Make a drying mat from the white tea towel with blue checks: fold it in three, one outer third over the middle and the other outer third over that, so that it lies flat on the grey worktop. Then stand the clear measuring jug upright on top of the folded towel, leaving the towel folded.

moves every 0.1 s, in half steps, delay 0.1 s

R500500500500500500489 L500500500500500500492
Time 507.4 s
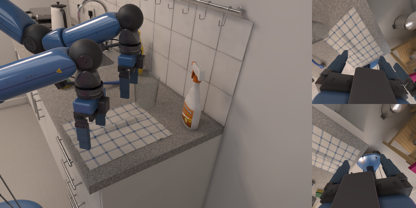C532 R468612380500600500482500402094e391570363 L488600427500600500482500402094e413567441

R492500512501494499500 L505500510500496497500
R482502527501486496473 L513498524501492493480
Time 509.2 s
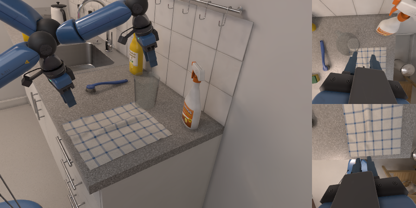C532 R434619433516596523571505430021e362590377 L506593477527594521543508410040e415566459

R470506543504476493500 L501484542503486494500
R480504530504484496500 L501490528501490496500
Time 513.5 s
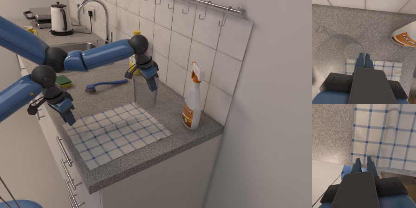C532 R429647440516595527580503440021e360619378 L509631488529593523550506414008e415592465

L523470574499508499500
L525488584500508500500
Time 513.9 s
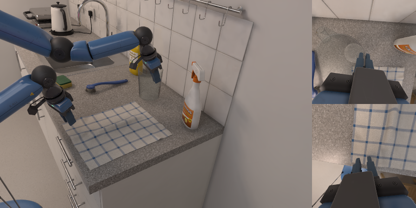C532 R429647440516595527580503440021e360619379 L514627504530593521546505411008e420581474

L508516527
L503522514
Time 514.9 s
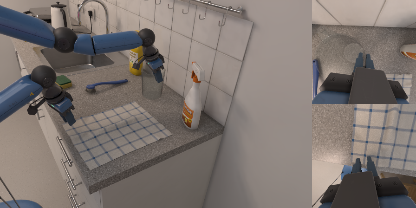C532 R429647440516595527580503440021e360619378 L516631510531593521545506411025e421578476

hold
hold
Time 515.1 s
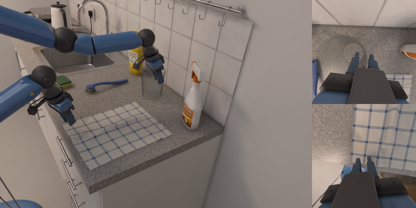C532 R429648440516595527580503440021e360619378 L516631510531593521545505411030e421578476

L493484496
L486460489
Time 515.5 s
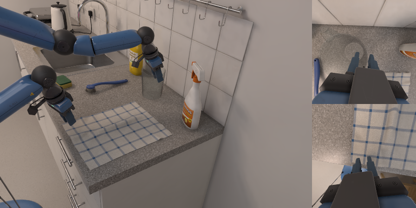C532 R429648440516595527580503440021e360619378 L514626508531593521545505411030e419582475

R497498503500498500500 L468436481500506503497
R495498509501496499500 L457462476499514504500
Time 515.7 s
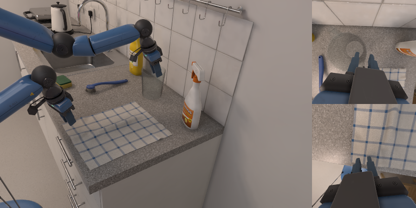C532 R429647440516595527580503440021e360619379 L511617507531593521544505410030e418585474

R492498514500496497500 L447480472500522506500
R491500519499496499500 L437486468500528506500
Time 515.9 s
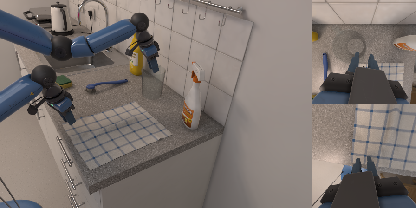C532 R428647441516595527581503441021e359619379 L506614504531593519538506408030e415590474

R489498520499494499500 L434498465499532507500
R489498520499494499500 L441524469497532509494
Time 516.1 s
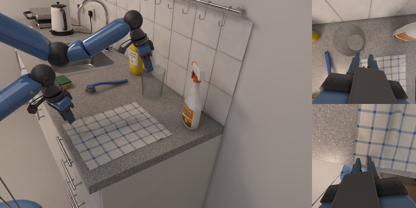C532 R427647443516595527582502443021e359618380 L499613500532594515527506404027e411596473

R491498519 L456554477496530507500
R491498516500498500500 L471582487495526506500
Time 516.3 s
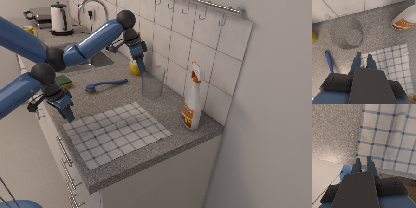C532 R426647446516595527583501444021e359618381 L493616497530595511515506401021e407601472

R492498514500496500500 L484598493495522506500
R493500513 L487602496495520506500
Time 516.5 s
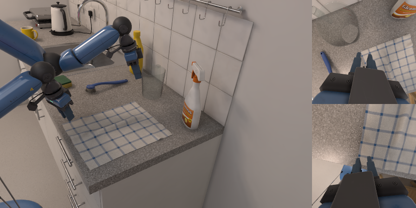C532 R425647447516595527584501445021e359618382 L491626495529595506506504400021e403605472

R495504511500498497500 L489598497496520504500
R493510510500496497500 L489592497494518503500
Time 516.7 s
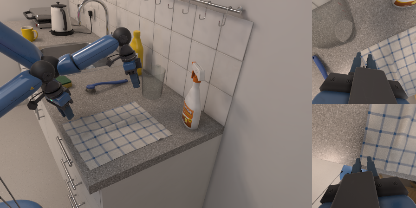C532 R425647449516595527584501446021e358618383 L490638495527596502498502400021e400608472

R493520507 L493574496496514502500
R497530503500498500500 L497554497499510501500
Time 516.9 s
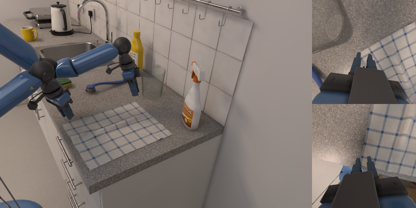C532 R424649450517595527585500447021e358618382 L488648495526596498492500400021e399610473

R500526500500498500500 L499530499499506501500
R500512500 L500512500
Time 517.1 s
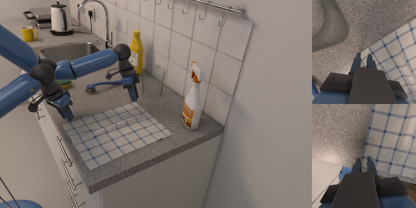C532 R424652450516595527585500448021e357618382 L488653494526597497488500401021e398610473

R500502500
hold
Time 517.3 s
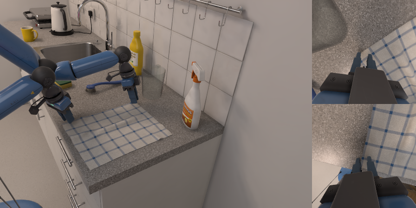C532 R424653450516595527585500448021e357618382 L488653495525597496488500401021e398610473

L497498500
hold
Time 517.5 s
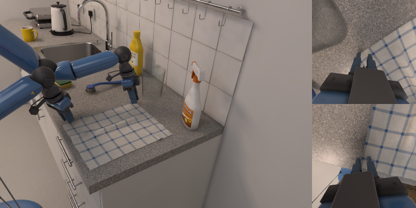C532 R424653450516595527585500448021e357618382 L488653495526597496488500401021e398610473

hold
R499502501500498500500 L499502501500502500500
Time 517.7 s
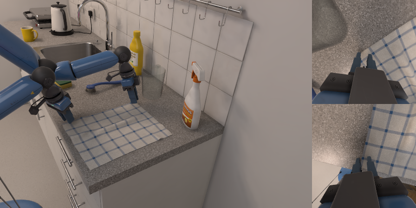C532 R424653450516595527585500448021e357618382 L488653495526597496488500401021e398610473

R499504504501494499500 L499506504
R499506507503490497500 L497508506500502500500
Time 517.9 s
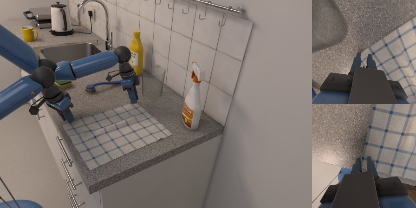C532 R424653450516595528586500449021e357618382 L488654495525597496487500401021e398610473

R500508506504490498500 L497508506
R500510506503492500500 L499508504501502499500
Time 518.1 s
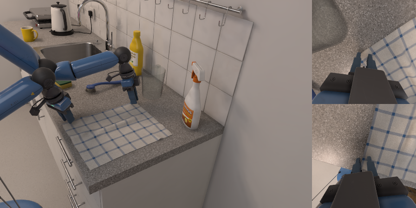C532 R424654451516594530588500453021e357619382 L488655495525597496486500401021e398610473

R500510503501496499500 L500510503
R500510500 L499510501
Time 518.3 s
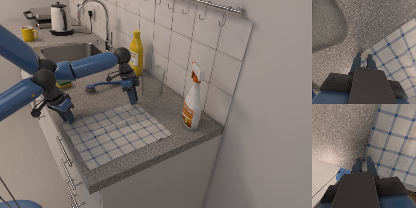C532 R424655452515594531589500455021e357619381 L488656496526597496486500401021e397610473

R499512499 L497510500
R500498500 L500500500
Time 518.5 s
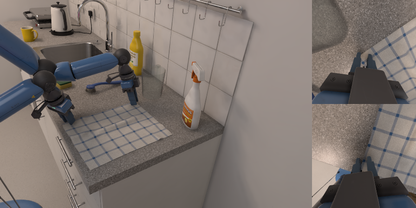C532 R424656452516594531589500455021e357619381 L488657496526596496486500401021e397610473

hold
R501500501
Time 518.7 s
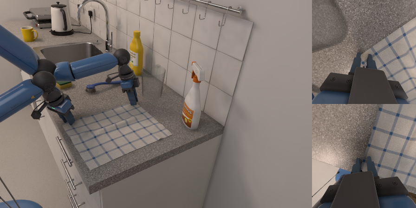C532 R424656452516594531589500455021e357619381 L488656496526596496486500401021e397610473

L500500500
hold
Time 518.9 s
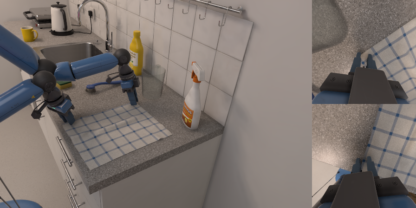C532 R424656452516594531589500455021e357619381 L488657496526597496486500401021e397610473

hold
R499504499 L499504499
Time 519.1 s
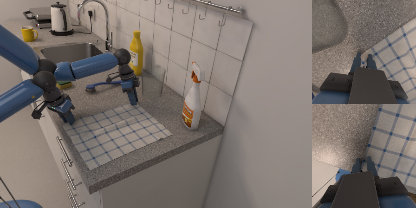C532 R424656452516594531589500455021e357619381 L488657496526597496486500401021e397610473

R500510500500500500494 L500510500500500500492
L499510499
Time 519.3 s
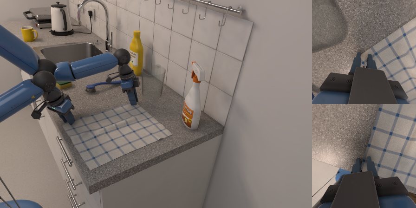C532 R424656452516594531589500455021e357619381 L488657496526596497486500401021e397610473

R501510499499500501490 L500510497499500501490
R503508497499500501492 L500510497
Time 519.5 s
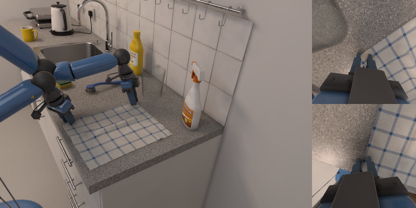C532 R424656452516594531589500455011e357619381 L488657496526596497486500401021e397610473

R504508498499500501495 L500508497
R504508498
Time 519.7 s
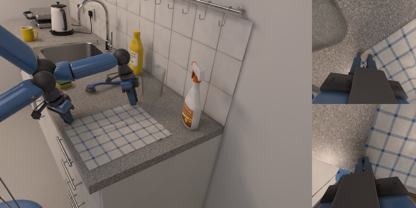C532 R424656452516594531589500455002e357619381 L488657496526596496486500401021e397610473

R503506497500500500495
L500506497
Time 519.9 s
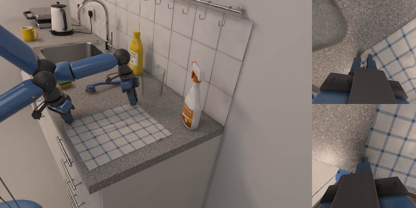C532 R424656452516594531589500455000e357619381 L488657496526596496486500401014e397610473

L500506497500500500495
L501506499500500500495
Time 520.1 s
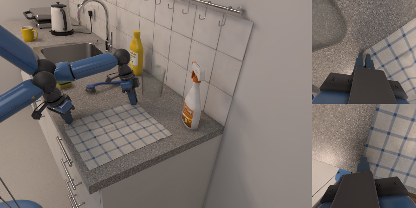C532 R424656451516594531589500455000e357619381 L488657495526596496486500401004e397611473

hold
L500506500499500501495
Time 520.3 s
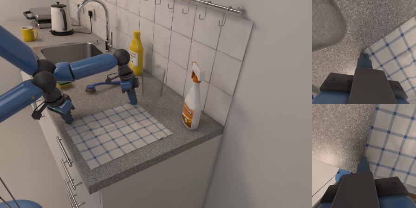C532 R424656451516594531589500455000e357619381 L488657495526596496486500401003e397611473

hold
hold
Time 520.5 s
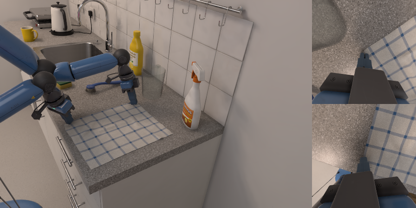C532 R424656451516594531589500455000e357619381 L488657495526597496486500401002e397610473

R499490501499500501521
R496478502
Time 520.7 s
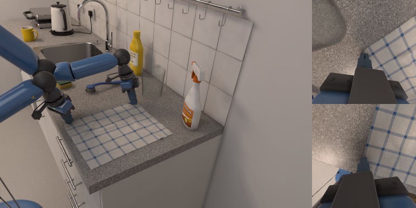C532 R424656451516594531589500455000e357619381 L488657495526597496486500401002e397610473

R497480503
hold
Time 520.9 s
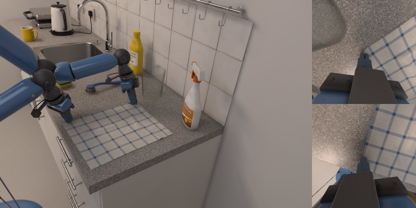C532 R424653452515594531589500455000e357619382 L488657495526597496486500401002e397610473

hold
hold
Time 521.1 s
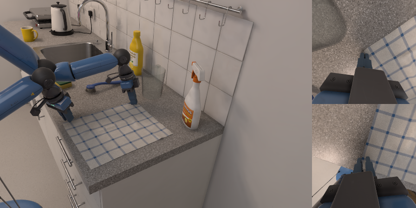C532 R423653452515594531589500455021e357618382 L488657495526597496486500401002e397610473

hold
hold
R501510501500500500503
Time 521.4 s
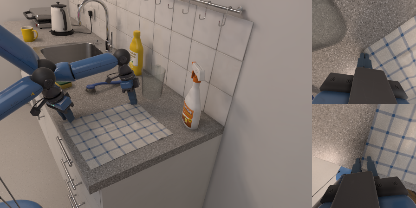C532 R423653452515594531589500455021e357618382 L488657495526597496486500401002e397610473

R501520501
R500522500
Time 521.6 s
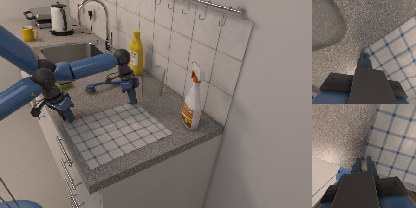C532 R424655452515594531589500455021e357619382 L488657495526597496486500401002e397610473

R501518499
R503512500
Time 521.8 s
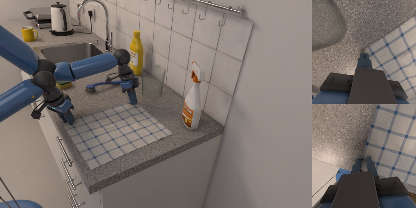C532 R424656452516594531589500455024e357619381 L488657495526597496486500401002e397610473

R500510500
R500510500500500500490
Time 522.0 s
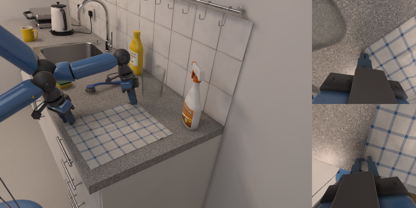C532 R424656452515594531589500455024e357619381 L487657495526597496486500401002e397610473

R501510499500500500490
R501510499499500501490
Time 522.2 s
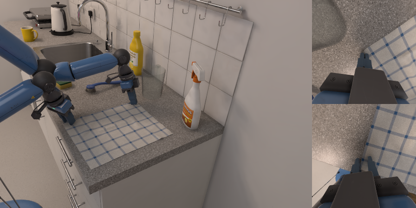C532 R424656452516594532589500455017e357619381 L487657495526597496486500401002e397610473

hold
hold
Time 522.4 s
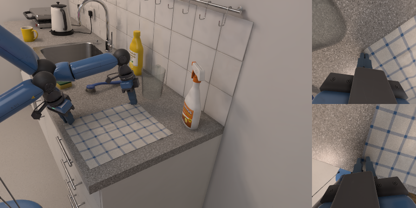C532 R424656452515594531589500455014e357619381 L487657495526597496486500401002e397610473

hold
R501510499499500499494
hold
R504508498500500500493
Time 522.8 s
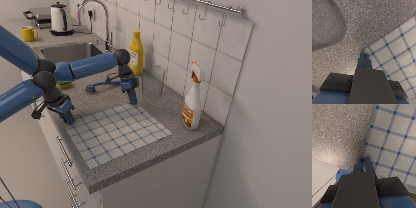C532 R424656452516594531589500455013e357619381 L487657495526597496486500401002e397610473

hold
R504508498499500501495
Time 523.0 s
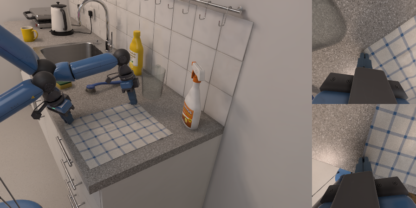C532 R424656452516594532589500455005e357619381 L487657495526597496486500401002e397610473

hold
hold
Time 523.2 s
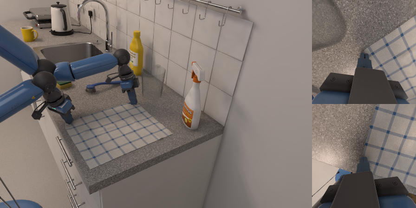C532 R424656452515594531590500455000e357619381 L488657495526597496486500401002e397610473

R500498497497494500507
R498490496497488500513
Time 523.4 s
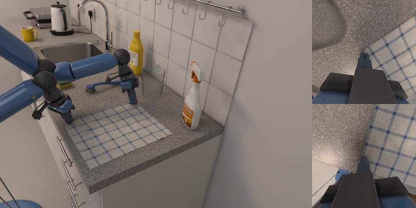C532 R424656451515594531590500456000e358619381 L488657495526597496486500401002e397610473

R497488497497480500500
R496490496496474502521
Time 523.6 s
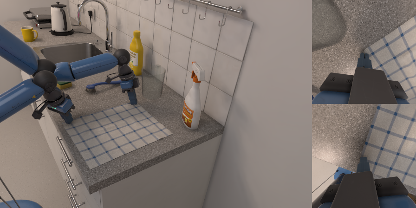C532 R424655451513594531592500461000e358618381 L488657495526597496486500401002e397610473

R497492494494472503500
R498494496496474502515
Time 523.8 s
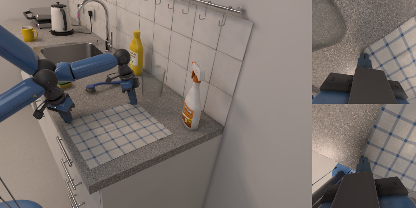C532 R423654450509595530596500471016e360617382 L488657495526597496486500401002e397610473

R497496497496482502500
R499498499499488501500
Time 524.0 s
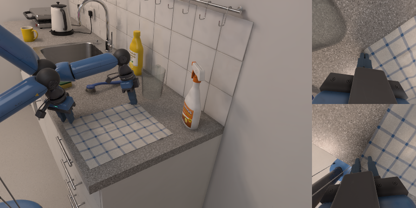C532 R423654450506595530598500480024e361617382 L488657495526597496486500401002e397610473

hold
R501500499500498500500
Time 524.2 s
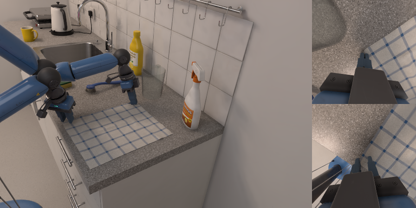C532 R423653450505595529599500484024e361616382 L488657495526597496486500401002e397610473

hold
hold
